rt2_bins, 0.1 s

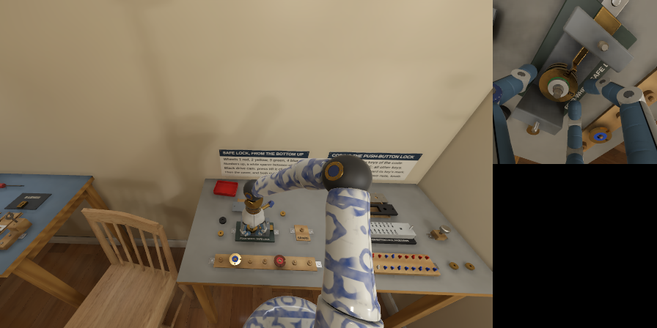R 496 144 47, 0 0 -100, -99 -11 0, 50, tips 0 -58 147, 18 11 147, -17 10 146. Base. Camera 25 154 805, 77 3 -64, 4 -100 0

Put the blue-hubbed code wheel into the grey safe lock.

0 128 127 134 128 128 128 165 128 128 128 128 128 128 128 128 128 128 128 128
